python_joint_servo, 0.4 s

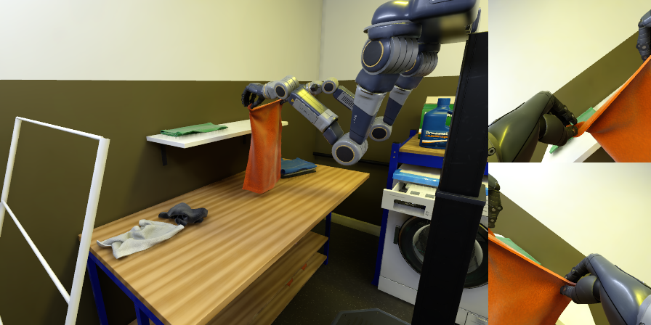R joints 26 29 -40 106 8 -46 12, 619 -112 1289, 69 16 -71, 69 17 71, 0, tips 19 40 126, 23 52 126, 8 50 127, -12 47 122, -28 49 109. L joints -29 26 31 107 14 -51 -23, 617 125 1287, 69 -16 -71, -69 15 -71, 0, tips 15 -36 125, 21 -52 126, 4 -50 125, -13 -47 122, -28 -49 109. Torso joints 810. Base. Camera -107 998 1354, 64 -72 -28, -75 -66 -3
right.servo_j([0.454, 0.512, -0.695, 1.852, 0.138, -0.808, 0.211])
right.gripper.move(0.000)
right.move_thumb(0.019, 0.040, 0.126)
right.move_index(0.023, 0.052, 0.126)
right.move_middle(0.008, 0.050, 0.127)
right.move_ring(-0.012, 0.047, 0.122)
right.move_little(-0.028, 0.049, 0.109)
left.servo_j([-0.498, 0.457, 0.541, 1.861, 0.236, -0.892, -0.405])
left.gripper.move(0.000)
left.move_thumb(0.015, -0.036, 0.125)
left.move_index(0.021, -0.052, 0.126)
left.move_middle(0.004, -0.050, 0.125)
left.move_ring(-0.013, -0.047, 0.122)
left.move_little(-0.028, -0.049, 0.109)
torso.move(0.810)
base.move(0.000, 0.000, 0.000)

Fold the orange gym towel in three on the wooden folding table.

right.servo_j([0.428, 0.553, -0.681, 1.728, 0.147, -0.722, 0.218])
right.move_thumb(0.019, 0.073, 0.110)
right.move_index(0.020, 0.034, 0.118)
right.move_middle(0.005, 0.038, 0.121)
right.move_ring(-0.012, 0.048, 0.122)
left.servo_j([-0.457, 0.509, 0.526, 1.736, 0.262, -0.831, -0.464])
left.move_thumb(0.019, -0.068, 0.111)
left.move_index(0.019, -0.031, 0.117)
left.move_middle(0.005, -0.041, 0.121)
